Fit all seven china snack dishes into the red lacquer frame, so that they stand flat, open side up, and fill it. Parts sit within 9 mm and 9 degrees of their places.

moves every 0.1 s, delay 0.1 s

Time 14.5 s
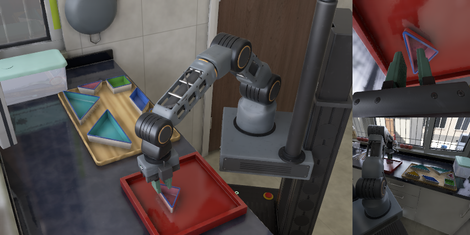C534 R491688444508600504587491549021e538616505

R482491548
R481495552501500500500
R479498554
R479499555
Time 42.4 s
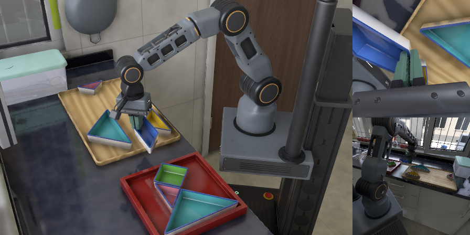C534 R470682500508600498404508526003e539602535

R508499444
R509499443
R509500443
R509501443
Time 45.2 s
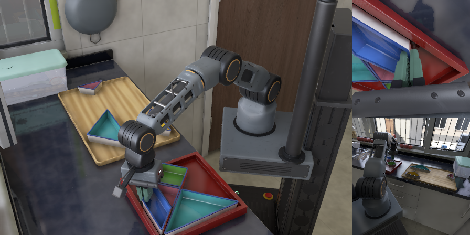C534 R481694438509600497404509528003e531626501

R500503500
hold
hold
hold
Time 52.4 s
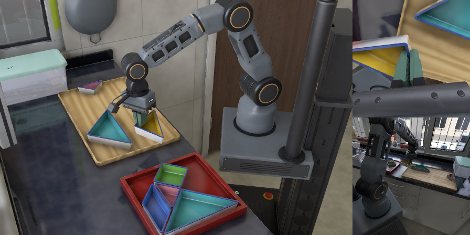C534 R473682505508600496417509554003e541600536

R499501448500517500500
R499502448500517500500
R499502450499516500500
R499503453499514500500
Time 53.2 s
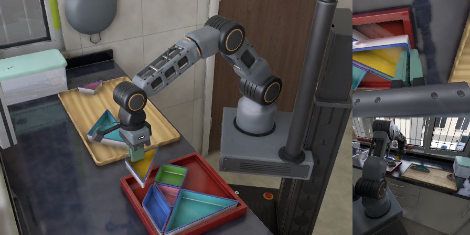C534 R472684465505600493448509585003e534611518

R499501496500501500500
hold
hold
R501506500
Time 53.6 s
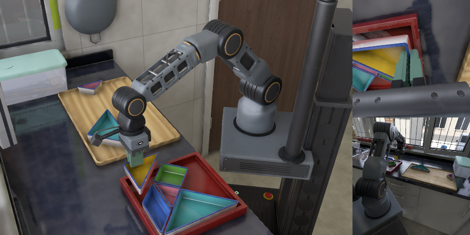C534 R472685462505600493451509587003e533612517

R501512500
R502516500
R502516500
R501516500499501500500
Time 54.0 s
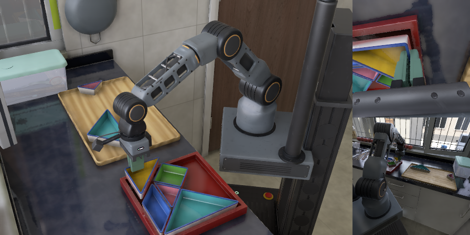C534 R472690462505600493451508587003e532613516

R500514500
R499510500500500500500
R500507500500500500518
R500503500500500500500
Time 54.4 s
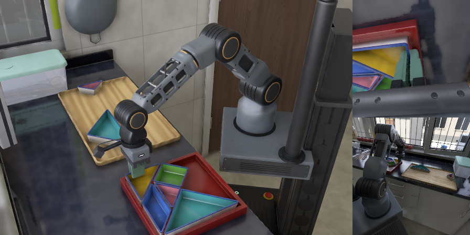C534 R472696462505600493451509587003e531615515

R500501501
hold
hold
hold
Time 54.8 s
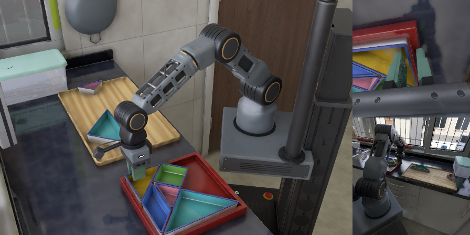C534 R472697462505600493451509587021e531615515

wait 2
R500488500
R500478501
R497475509500498500500
R492480518501497500500
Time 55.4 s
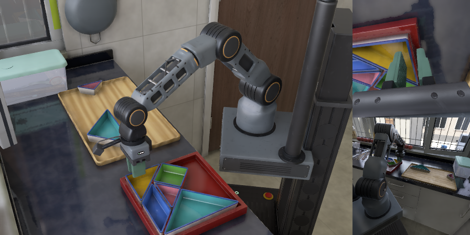C534 R472692462505600493451509587021e532613516

R487484530501495501500
R485487539501493501500
R482492546502492501500
R479495550502491501500
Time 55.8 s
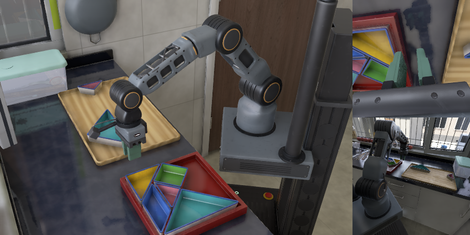C534 R468685474504600494445508583021e533610522

R479497552502491501500
R479499554502491501500
R479501552502491502500
R479500552502491502500
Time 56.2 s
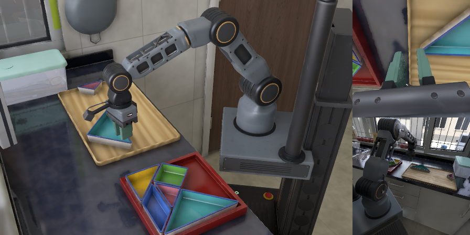C534 R459683495504600497434505575021e531608530

R479500552502491502500
R479500552502490502500
R479500552502490502500
R479500553502491502500
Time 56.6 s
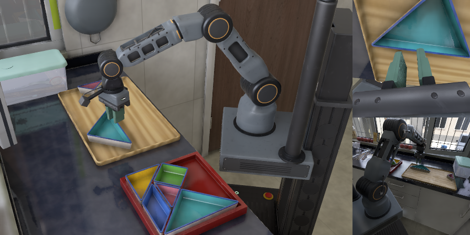C534 R450684517501600499424502565021e528608538

R479500552502491502500
R478500552501491502500
R479500552501491502500
R479500552502491502500
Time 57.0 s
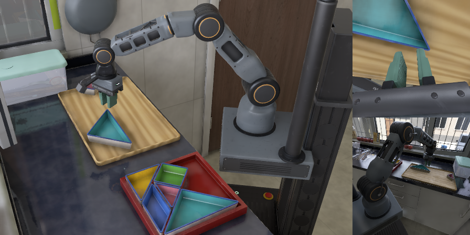C534 R441683540499600501416498554021e523611546

R479500552502491502500
R479502552501491502500
R479503552501491502500
R480504550501491502500
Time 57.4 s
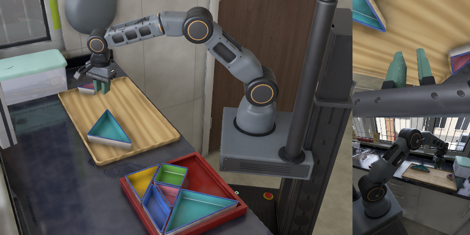C534 R432684562496600502409496542021e516617554

R481506547501491502500
R482508543501492502500
R486509533501494502500
R491509523501496502500
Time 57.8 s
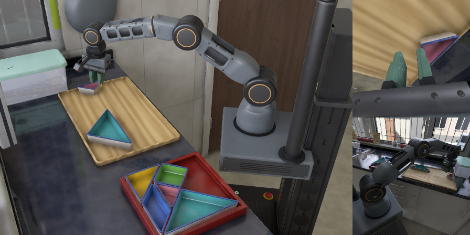C534 R423686582493600502405493530021e509628563

R495505512
hold
hold
hold
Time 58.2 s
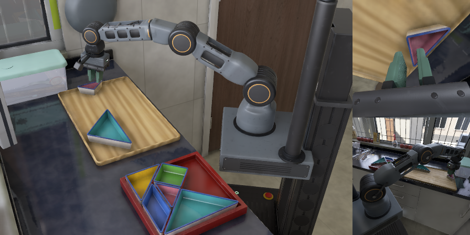C534 R421689589492600502404491526021e507633567

R500509500
R500518500499500500500
R499521500
R500517500
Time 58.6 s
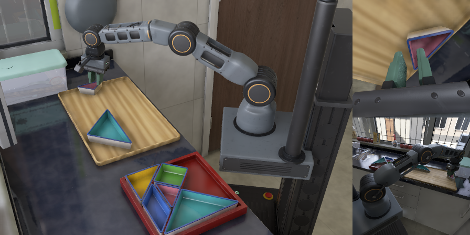C534 R421692589492600502404491527021e506634567

R500513499
R500510500
hold
hold
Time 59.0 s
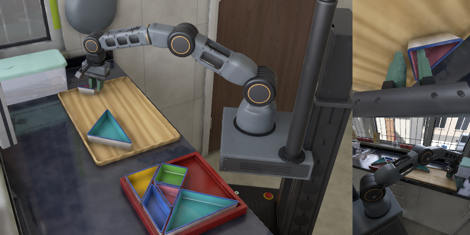C534 R421698588492600502404492527021e506635567

hold
R500500500500501500479
hold
hold
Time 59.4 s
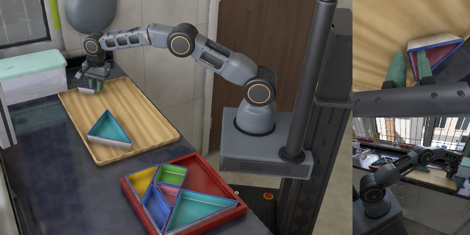C534 R421699589492600502404492527020e506635567

hold
hold
hold
hold
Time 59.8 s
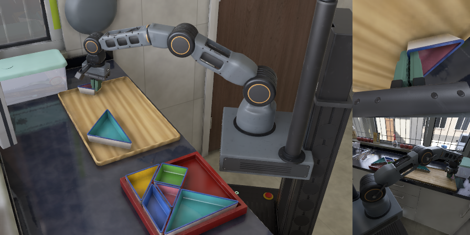C534 R421699589492600502404492527003e506635567

hold
R500493500
R500485500
R500476500
R502472498
R506474492
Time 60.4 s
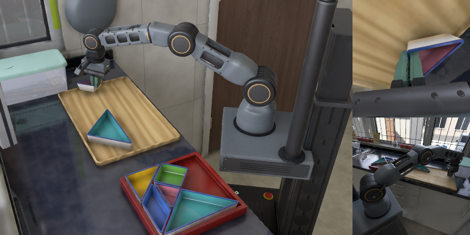C534 R421693589492600502404492527003e506634567

R512480485
R519486476
R525489468
R530492462
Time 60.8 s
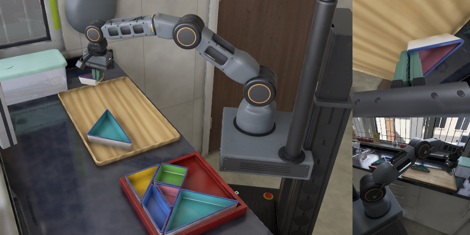C534 R425684583492600502404491528003e512624563

R533495458
R534497456500499499500
R534499456
R534499457
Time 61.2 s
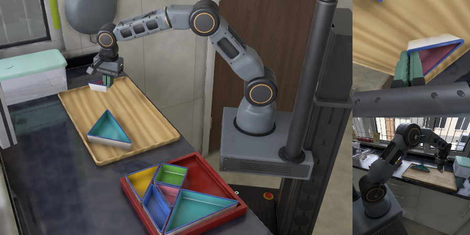C534 R439682565492600502404491527003e524610555

R534499457
R534499457
R534500456
R534500457
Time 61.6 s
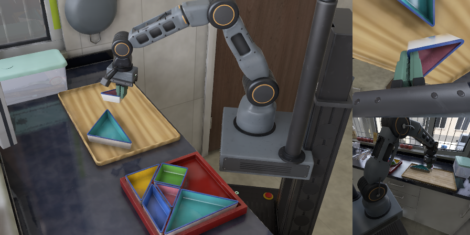C534 R454682547492600502404491527003e537601548

R534500457
R534499456
R533499456
R533500456499500500500
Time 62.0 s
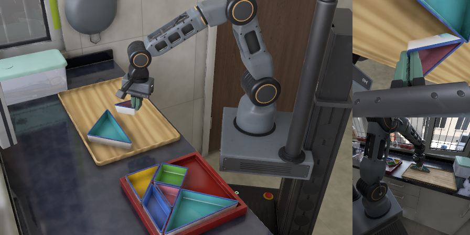C534 R469682528492600502404491527003e548597544

R534500456
R534499456
R534499456
R534500456
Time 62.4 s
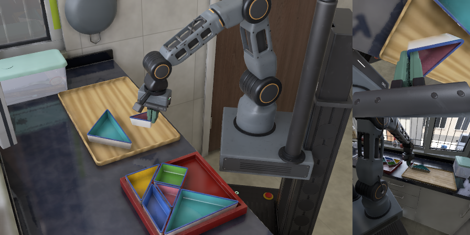C534 R483682510491600502404491527003e556594541

R534500456
R534501455
R534502456
R531503459
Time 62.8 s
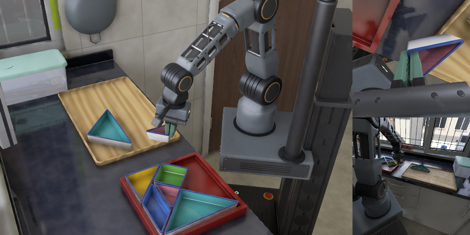C534 R498682492491600502404491527003e560594539

R528504463
R522505471
R515505479
R508503488
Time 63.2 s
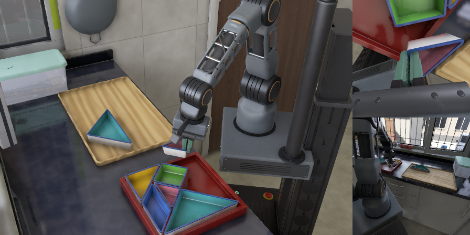C534 R510684477491600502404491527003e561595534

hold
hold
hold
R499505501
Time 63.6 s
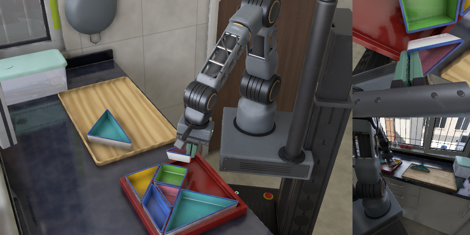C534 R512685474492600502404491527003e561595533

R499512501
R499516499
R499517498
R499516499
